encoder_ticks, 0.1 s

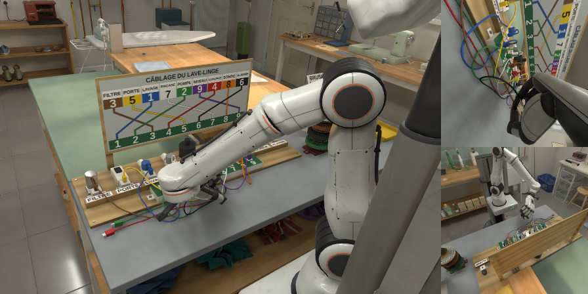R joints -42 6 130 -88 86 52, 453 65 82, -11 -71 -69, 97 -21 7, 2, tips 22 50 154, 26 81 157, 9 64 89, -14 61 80, -31 59 72. Torso joints 401. Base. Camera -200 540 727, 70 -50 -51, -55 -83 6
1566,2111,3533,1042,3029,2640,2,22,50,154,26,81,157,9,64,89,-14,61,80,-31,59,72,401,0,0,2048

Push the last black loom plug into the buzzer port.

1682,1997,3610,1068,2881,2691,0,27,75,141,31,58,143,9,64,90,-15,62,80,-31,59,72,401,0,0,2048
